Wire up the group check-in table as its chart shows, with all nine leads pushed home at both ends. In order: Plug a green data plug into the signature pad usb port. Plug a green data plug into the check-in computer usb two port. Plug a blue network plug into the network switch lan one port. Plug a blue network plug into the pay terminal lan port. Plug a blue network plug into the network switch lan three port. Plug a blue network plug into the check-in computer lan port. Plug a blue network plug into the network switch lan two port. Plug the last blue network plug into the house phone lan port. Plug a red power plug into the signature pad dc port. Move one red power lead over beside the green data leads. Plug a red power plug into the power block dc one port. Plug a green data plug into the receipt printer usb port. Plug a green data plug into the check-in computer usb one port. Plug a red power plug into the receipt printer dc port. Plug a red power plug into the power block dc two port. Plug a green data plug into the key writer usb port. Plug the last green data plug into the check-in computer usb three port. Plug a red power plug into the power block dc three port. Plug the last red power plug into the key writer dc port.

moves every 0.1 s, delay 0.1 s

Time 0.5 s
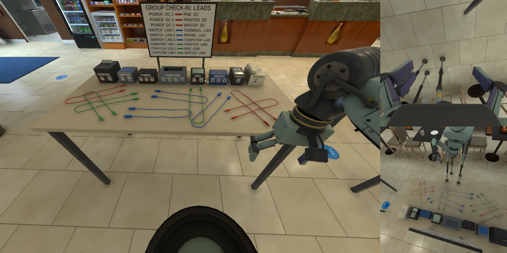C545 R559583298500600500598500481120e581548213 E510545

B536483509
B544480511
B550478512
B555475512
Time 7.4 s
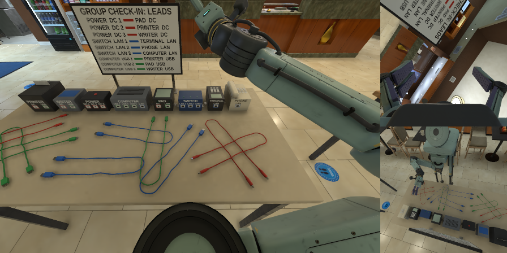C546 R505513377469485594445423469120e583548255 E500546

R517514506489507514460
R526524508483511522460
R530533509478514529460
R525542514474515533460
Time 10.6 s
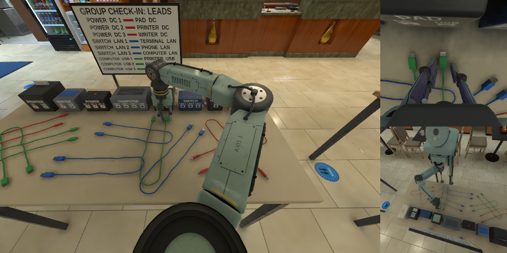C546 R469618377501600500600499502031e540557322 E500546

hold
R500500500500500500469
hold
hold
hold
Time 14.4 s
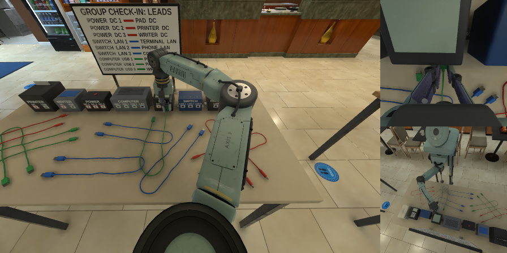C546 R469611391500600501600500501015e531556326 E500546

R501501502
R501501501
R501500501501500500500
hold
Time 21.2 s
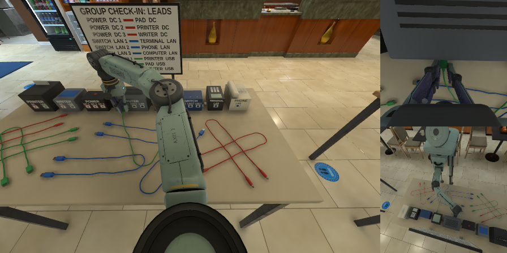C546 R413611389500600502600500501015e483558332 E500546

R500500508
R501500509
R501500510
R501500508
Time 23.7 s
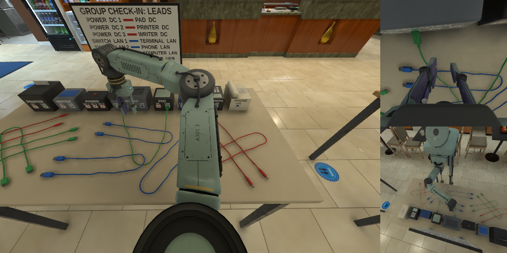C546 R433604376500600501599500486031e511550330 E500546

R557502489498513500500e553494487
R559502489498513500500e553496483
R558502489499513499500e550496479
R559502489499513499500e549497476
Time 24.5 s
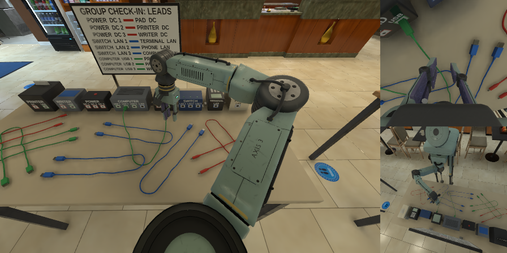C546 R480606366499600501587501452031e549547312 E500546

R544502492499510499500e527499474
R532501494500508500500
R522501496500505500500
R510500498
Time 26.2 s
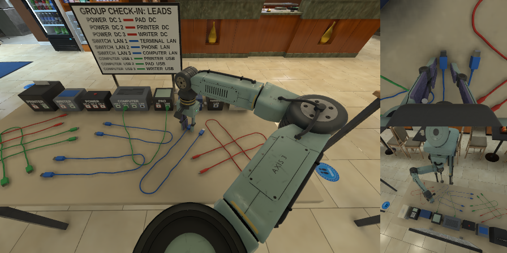C546 R497618361500600500584500445031e564552301 E500546

R500500500
hold
hold
hold
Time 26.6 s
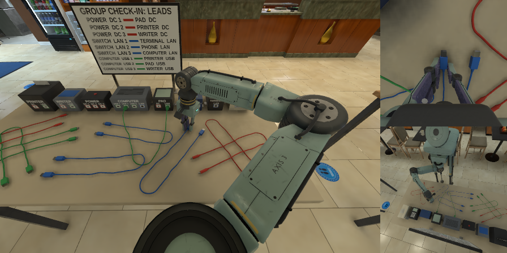C546 R497618361500600500584500445015e564552301 E500546

hold
hold
hold
hold
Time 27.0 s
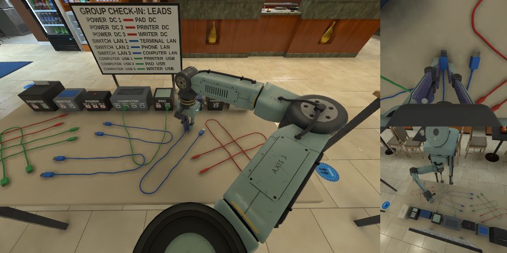C546 R497618361500600500584500445015e564552301 E500546

R500487500501500499500
R499473502502498498500
R495467510502488499500
R490470519501477500500e485493513
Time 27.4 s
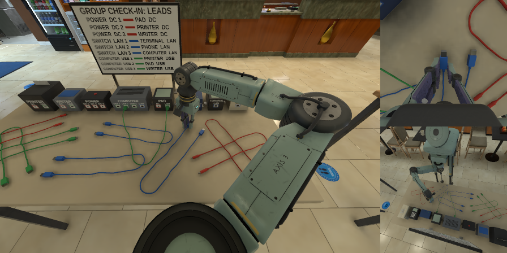C546 R497610362502600502586500448015e563549301 E500546

R485483528500469500500e480500521
R484498532500466500500e478509525
R488513531500474500500
R493520529501485500500
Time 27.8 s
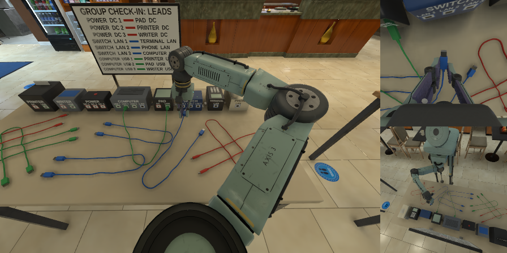C546 R492604373500600502599500486015e556550308 E500546

R497516524501493500500
R499509519
R500504511
hold
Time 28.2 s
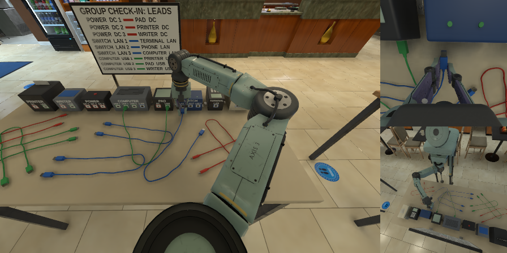C546 R490611384500600502600500501015e550556316 E500546

hold
hold
hold
R500500502
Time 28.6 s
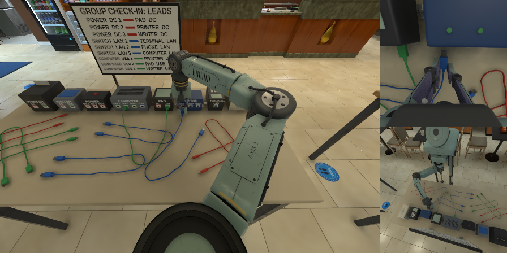C546 R490611384500600502600500501015e550556315 E500546

R500500504
R500500505
R500500505
R500500505
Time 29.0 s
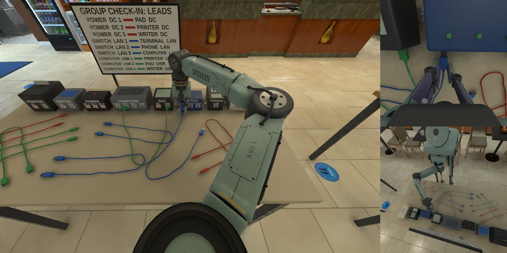C546 R490611386500600502600500501015e548556316 E500546

R500500505
R500500505
R500500505
R500500506501500500500e496496502
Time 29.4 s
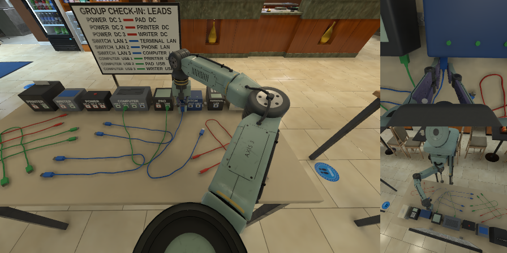C546 R490611388500600502600500501015e547557318 E500546

R500500507e497496501
R500500507e497499502
R500500507
R500500508
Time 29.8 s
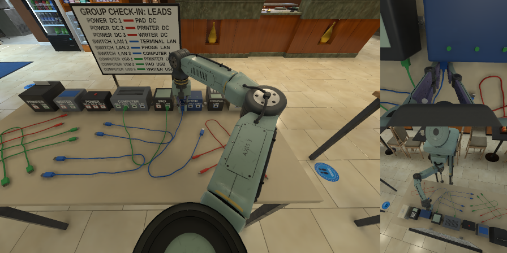C546 R490611390500600501600500501015e546556318 E500546

R500500509
R500500506
R501500505502500500500
R501500503
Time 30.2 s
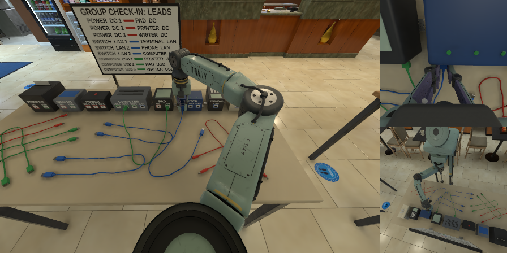C546 R490611391500600501600500501015e545557319 E500546

R501500501
R500500500
hold
hold
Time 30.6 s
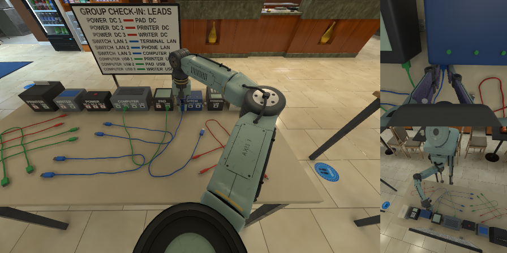C546 R490611391500600502600500501015e546557318 E500546

R501500501500500500516
hold
R500500500
hold
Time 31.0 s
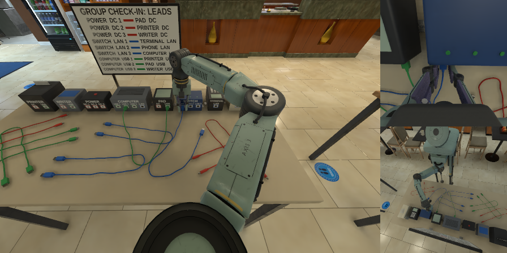C546 R490611391500600502600500501025e546557319 E500546

hold
hold
R500495497
R500484488499500500500
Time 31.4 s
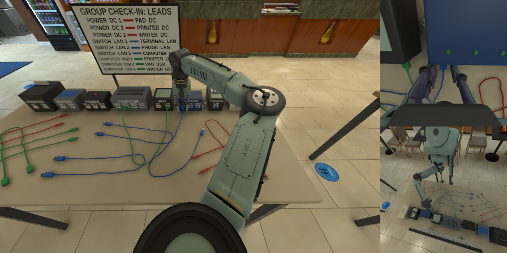C546 R490611391500600502600500501031e546557318 E500546

R504479476498502500500
R512486461498505500500e524486478
R522496453499510500500
R531501453499515500500
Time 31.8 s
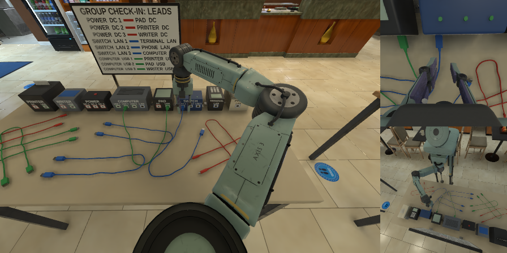C546 R495604375500600501600500493031e556551309 E500546

R536504456499517500500
R535504461499517500500e532496460
R531504465499515500500e526495462
R522502475499511501500e517497472
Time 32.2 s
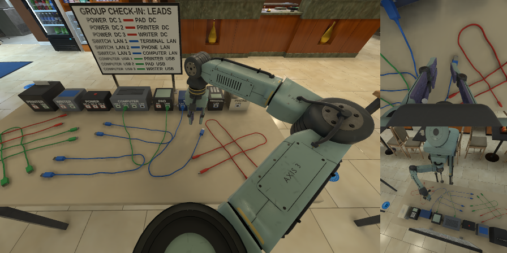C546 R508606359501600501596500471031e568550295 E500546

R514502484498508500500
R507501492
hold
R500500500500500500500
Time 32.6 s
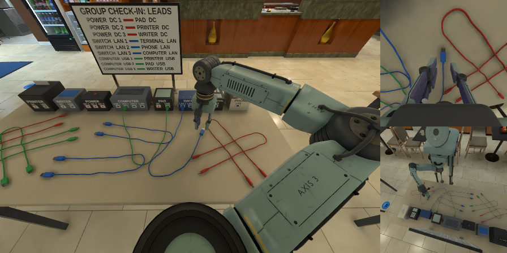C546 R513606353500600500593500462031e573549286 E500546

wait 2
R499515499
R499528498
R499528499
R499521499
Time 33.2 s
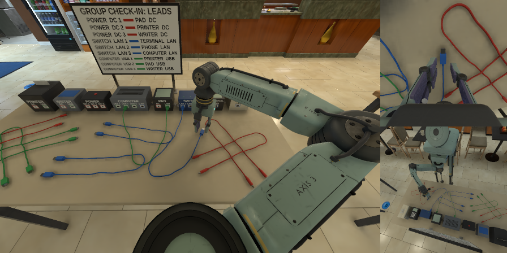C546 R513612352500600500593500462031e574552286 E500546

R499511500
R500504500
hold
R500499500500500500469
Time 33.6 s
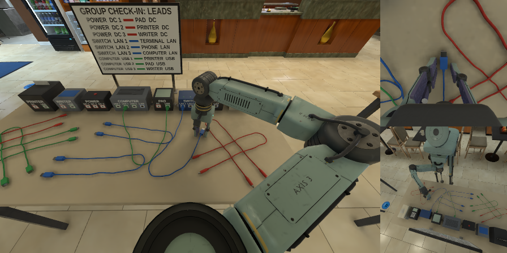C546 R512618352500600500593500462031e575555287 E500546

R500500500
R500500500
Re500497499
hold
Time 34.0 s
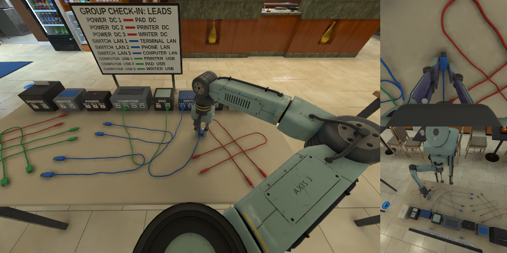C546 R512618352500600500593500462016e575555287 E500546

hold
hold
hold
hold
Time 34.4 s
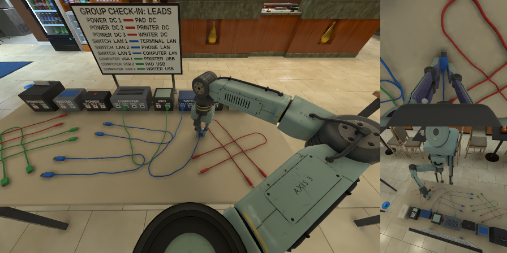C546 R512618352500600500593500462015e575554287 E500546

hold
R500483500501500500500
R503467503502499500500
R516466517502492499500e497488498
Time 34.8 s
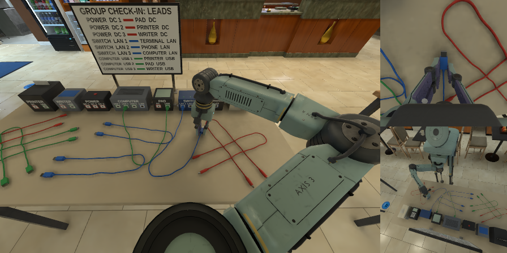C546 R513611353500600502593500463015e574552286 E500546

R530474532500485499500e496495504
R539487542500480500500e496506510
R542498546501479500500e495512515
R535511543501483499500e493515519
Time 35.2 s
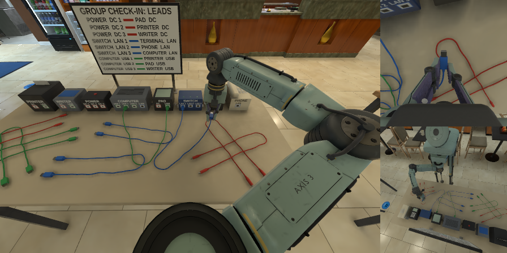C546 R529604370499600502599501490015e572553290 E500546

R523520538501488499500e491514520
R511518531
R503511523501498499500
R500506513
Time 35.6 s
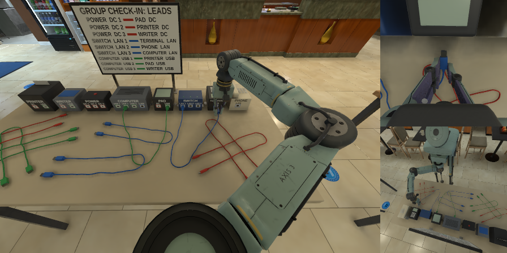C546 R535610382499600502600501501015e569558296 E500546

hold
hold
R500500500
hold
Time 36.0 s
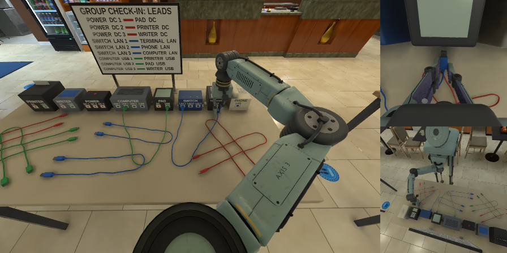C546 R535611384500600503600500501015e568559299 E500546

R500500502
R500500504
R499500505
R499500505
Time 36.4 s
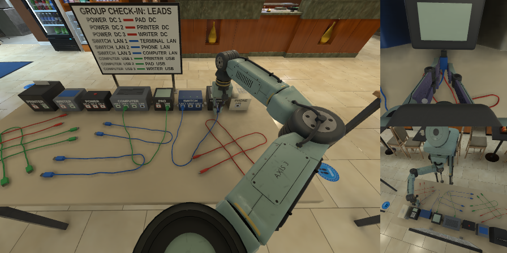C546 R535611386500600502600500501015e567559300 E500546

R500500506
R500500506
R500500505
R501500505
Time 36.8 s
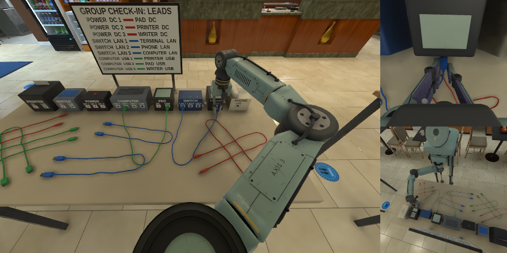C546 R535611388500600502600500501015e566559302 E500546

R500500505
R500500506
R500500507
R500500507
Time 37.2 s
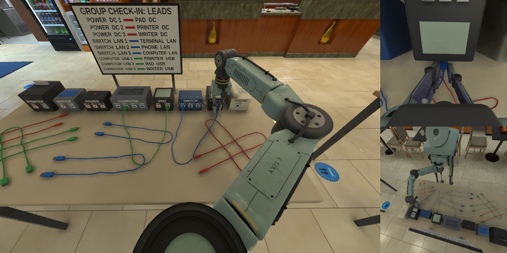C546 R535611390500600501600500501015e564560304 E500546

R500500508
R500500509
hold
hold
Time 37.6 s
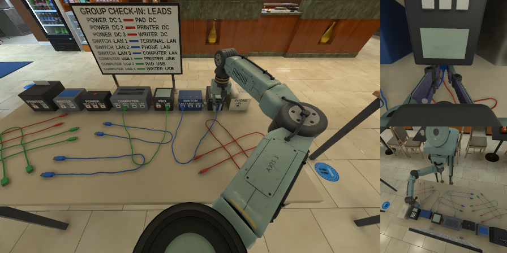C546 R535611391500600501600500501015e563560305 E500546

R500500503
R500500501
R500500500
hold
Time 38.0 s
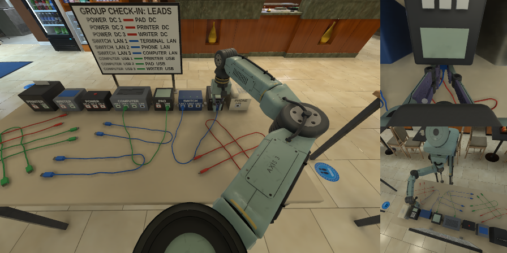C546 R535611391500600502600500501015e564560304 E500546

hold
R500500500501500500516
hold
R500500500
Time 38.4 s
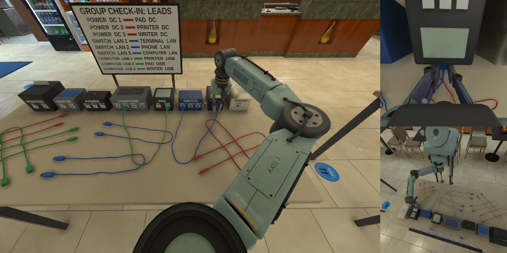C546 R535611391500600503600500501023e564560304 E500546

hold
hold
hold
R500495496499500500500
R500484487498500500500e503487493
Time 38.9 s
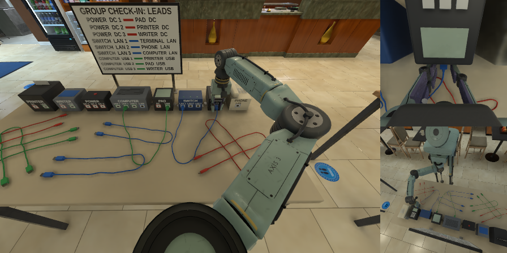C546 R535611391500600503600500501031e564559304 E500546

R494478477498498500500
R477484472498493500500
R459494475499488500500
R445499484499484500500e491496509
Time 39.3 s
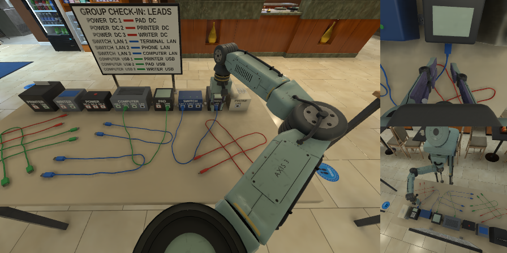C546 R528604381500600500600500508031e566555300 E500546

R438501492499481500500e482496518
R437502495500481500500e477499524
R436502496500481500500e474501525
R437501496500481500500e471501526
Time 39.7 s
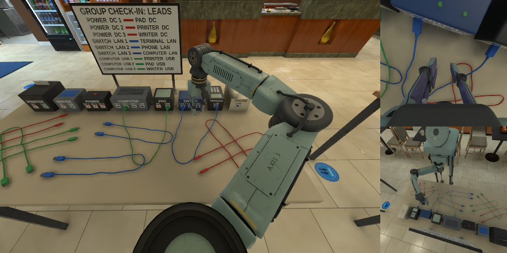C546 R502604377501600501594499535031e557554309 E500546

R439501495499481501500e469501525
R437501495499481501500e465501525
R437502495500481500500e462502524
R436501495501481500500e459502523
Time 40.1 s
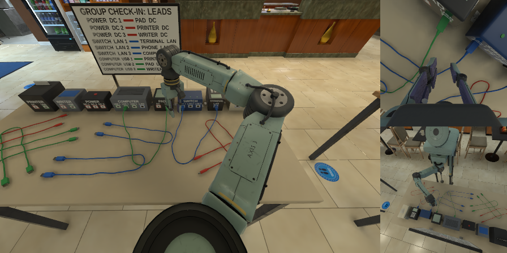C546 R478605376500600500582500557031e546554318 E500546

R439501496500481501500e458502520
R438501496500481501500e454501518
R438501495501481501500e452502516
R437501495501481500500e449503513
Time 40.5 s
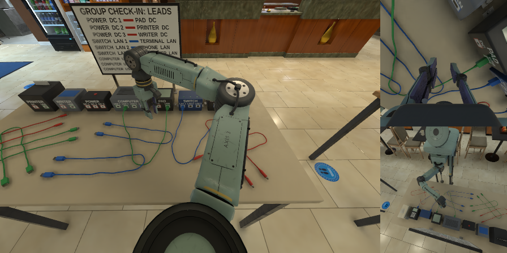C546 R447605374500600500559500581031e521555329 E500546

R437501495500481500500e446503510
R437501495500481501500e444504507
R440501496501482501500e447504502
R443501496501483501500e446504499
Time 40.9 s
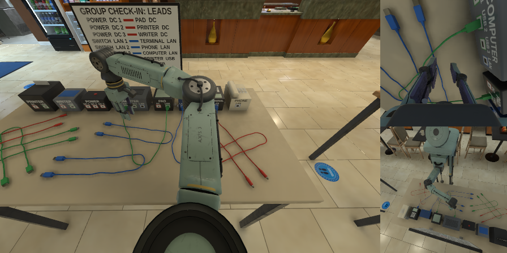C546 R422606372501600499536501593031e502556332 E500546

R451501497501485500500e453503495
R464501498501489500500e464501494
R477501499501493501500
R489500500
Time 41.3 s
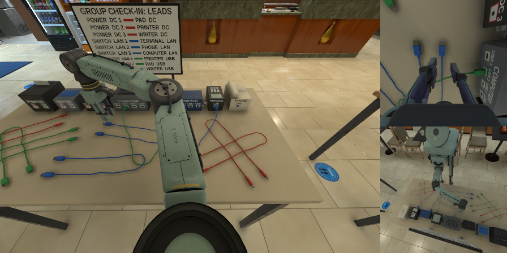C546 R401606371501600500514500599031e480558331 E500546

hold
hold
R501514500500503500500
R501527499500505500500
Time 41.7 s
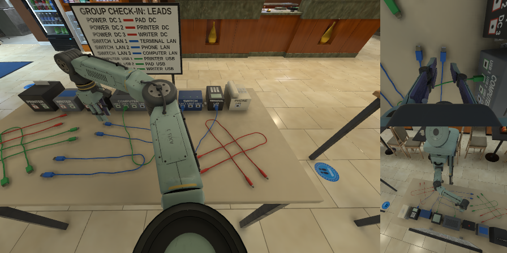C546 R398606371500600500512500599031e478558330 E500546

R501529499500504500500
R500521500
R500511500
R500503500
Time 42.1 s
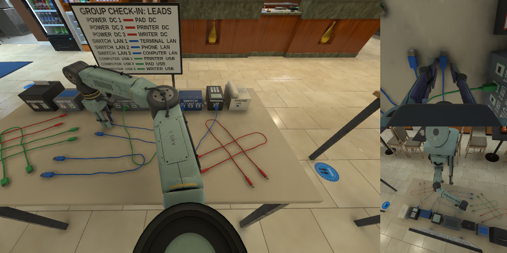C546 R398618370500600500517500599031e480564332 E500546

hold
R500499500500500500469
hold
hold
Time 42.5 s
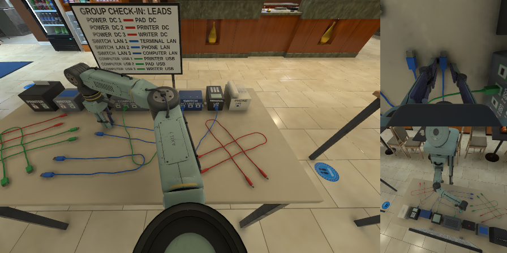C546 R398618370500600500517500599029e480564332 E500546

hold
hold
hold
hold
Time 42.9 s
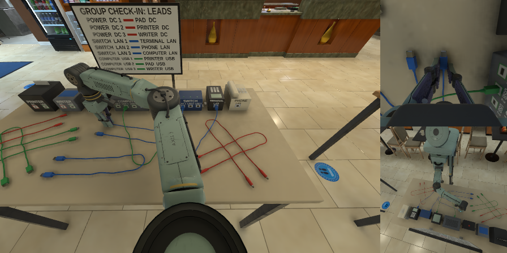C546 R398618371500600500517500599015e480564332 E500546

hold
hold
hold
R499484500500500502500e502490499
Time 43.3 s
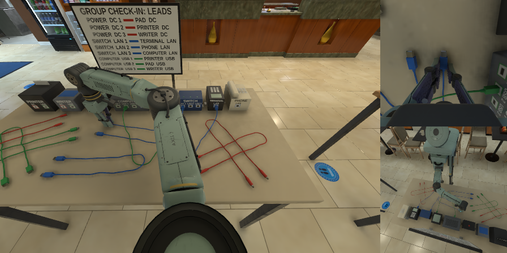C546 R398618371500600500517500599015e480564332 E500546

R500466500500500503500e502482498
R503450499500501502500e502476495
R508442499500503500500e500472493
R519442499500506500500e509471494
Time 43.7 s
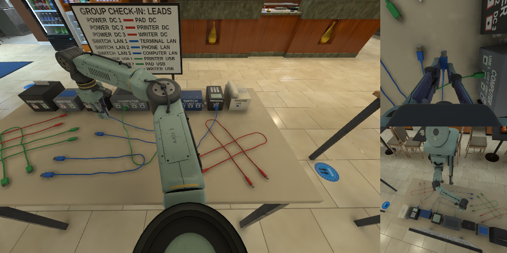C546 R400598370497600501519500598015e481554330 E500546

R531447499500511500500e522473496
R545458499499516500500e537478498
R555471499499519500500e548483498
R561486499499521500500e556489497
